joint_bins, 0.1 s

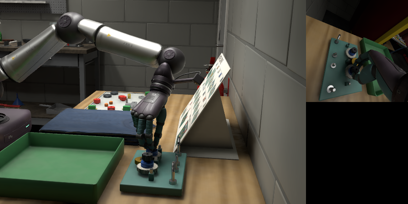R joints -9 55 -35 55 -8 84 105, 631 -172 74, 1 0 -100, -47 -88 0, 18, tips 14 30 124, 24 63 125, 6 63 125, -10 43 56, -22 42 51. Torso joints 566. Base. Camera 735 -1097 412, -11 97 -24, 99 12 2

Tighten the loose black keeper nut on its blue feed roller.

133 134 128 115 134 142 141 10 128 128 128 128 128 128 128 128 128 128 128 128 128 128 128 128 128 128 128
